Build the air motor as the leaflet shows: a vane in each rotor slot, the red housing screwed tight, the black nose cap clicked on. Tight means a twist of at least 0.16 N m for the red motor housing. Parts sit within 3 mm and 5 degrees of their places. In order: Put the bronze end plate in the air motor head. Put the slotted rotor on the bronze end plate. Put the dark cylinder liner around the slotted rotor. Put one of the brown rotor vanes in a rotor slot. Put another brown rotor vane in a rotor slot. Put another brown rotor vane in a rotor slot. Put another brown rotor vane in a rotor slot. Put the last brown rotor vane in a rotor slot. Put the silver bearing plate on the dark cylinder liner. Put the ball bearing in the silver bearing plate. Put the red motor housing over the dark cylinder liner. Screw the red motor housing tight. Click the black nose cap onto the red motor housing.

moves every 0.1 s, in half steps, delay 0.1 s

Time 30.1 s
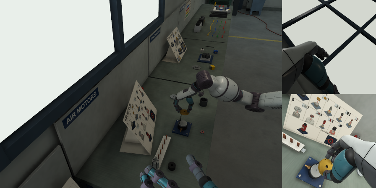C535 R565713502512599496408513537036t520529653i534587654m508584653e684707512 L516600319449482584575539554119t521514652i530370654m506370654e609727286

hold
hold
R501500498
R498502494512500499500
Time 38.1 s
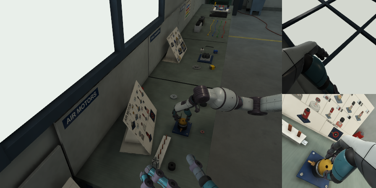C535 R564731501515599508410511541036t520529653i534586654m508584653e686711508 L516600319449482584575539554119t521514652i530370654m506370654e609727286

R500508500
R500506500
hold
R500498500
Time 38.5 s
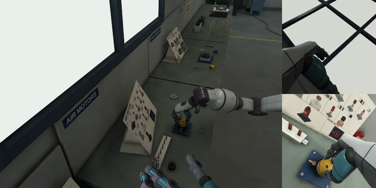C535 R564733501515599508410511541036t520529653i534586654m508584653e686711508 L516599319449482584575539554119t521514652i530370654m506370654e609727286

hold
hold
hold
hold
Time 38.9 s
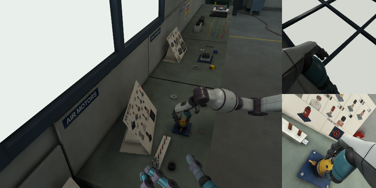C535 R564733501515599508410511541036t520529653i534586654m508584653e686711508 L516600319449482584575539554119t521513652i530370654m506370654e609727286

hold
R500500500t503521495i498490498m500494498
Rt502510498i499497500m501500500
Rt502497500i499506500m501509501
Rt501491500i499509500m501512501
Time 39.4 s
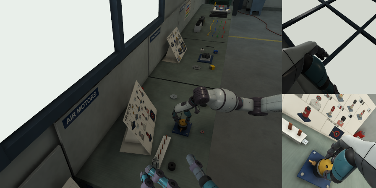C535 R564733501515599508410511541038t520529653i534588655m509586653e686711508 L516600319449482584575539554119t521514652i530370654m506370654e609727286

Rt501490500i499509500m500512501
Rt501490500i500505500m500505500
Rt500497500m500501500
hold
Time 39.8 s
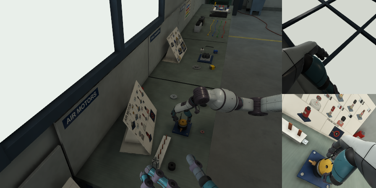C535 R564733501515599508410511541057t521519653i533597654m509596654e686711508 L516600319449482584575539554119t521514652i530370654m506370654e609727286

hold
Rt500501500
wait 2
R502476499t500501500
R502454499t500506500i500498500m500498500
R500440500t500501500i500499500m500499500
